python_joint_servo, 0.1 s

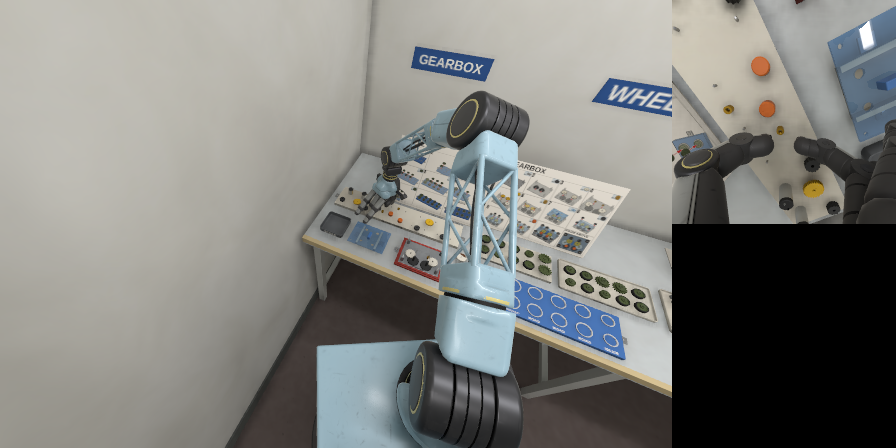R joints 19 62 23 82 -28 43 -108, 823 -54 32, -2 3 -100, -52 85 4, 23, tips 0 -24 158, 30 125 156, 0 22 160, -30 122 159. Torso joints 600. Base. Camera 16 199 930, 63 -3 -78, -5 -100 0
arm.servo_j([0.333, 1.078, 0.399, 1.436, -0.480, 0.751, -1.881])
arm.gripper.move(0.023)
arm.move_thumb(0.000, -0.024, 0.158)
arm.move_index(0.030, 0.125, 0.156)
arm.move_middle(0.000, 0.022, 0.160)
arm.move_ring(-0.030, 0.122, 0.159)
torso.move(0.600)
base.move(0.000, 0.000, 0.000)

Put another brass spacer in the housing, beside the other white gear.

arm.servo_j([0.334, 1.081, 0.398, 1.436, -0.481, 0.748, -1.882])
arm.move_thumb(0.000, -0.023, 0.158)
arm.move_middle(0.000, 0.021, 0.160)
arm.move_ring(-0.030, 0.125, 0.156)
